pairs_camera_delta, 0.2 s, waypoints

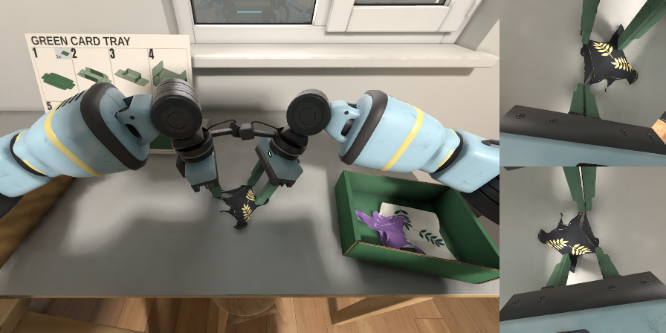R 16 55 444, -42 72 55, -28 -68 68, 48. L -77 54 436, 16 68 71, 20 69 -70, 2. Base. Head 0 46. Camera 1152, 0 -70 -72

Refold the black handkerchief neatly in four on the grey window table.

R: position x=+2 y=+7 z=+7 rotation rx=-0.4 ry=+0.8 rz=-0.5 grip=+1 | L: position x=-8 y=+3 z=-2 rotation rx=-0.1 ry=-0.6 rz=+0.1 grip=+3 | base forward=+0 left=+0 turn_left=+0.0
